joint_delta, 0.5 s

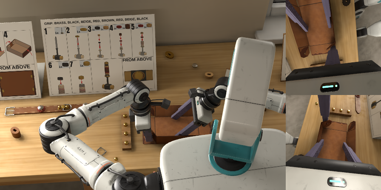R joints 62 27 -78 91 81 -57 -27, 481 36 20, 7 57 -82, 99 -11 0, 82. L joints 78 41 -90 102 84 -78 -36, 445 142 26, -3 -13 -99, -99 12 1, 0. Torso joints 337. Base. Camera -490 271 1407, 63 -7 -77, -14 -99 -2

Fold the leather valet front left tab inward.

R498497496496497500500501 L515428489431509505505500 T498 B500500500
